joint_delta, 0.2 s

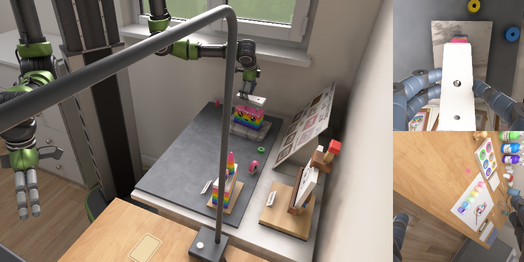R joints 17 6 101 -8 -106 -12, 565 -386 296, 62 -19 -76, 77 -1 64, 126, tips 0 -75 146, 12 74 147, -12 74 147. L joints 45 -3 96 -34 -77 -111, 319 531 188, 4 -4 -100, -35 94 -5, 33, tips 0 24 143, 12 -26 146, -12 -27 146. Torso joints 823. Base. Camera 1140 -315 835, -67 45 -59, 56 83 0

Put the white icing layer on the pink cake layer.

Ri500500500m500500500 L499501483498513510485t500471488i500527490m500526492 B500500500
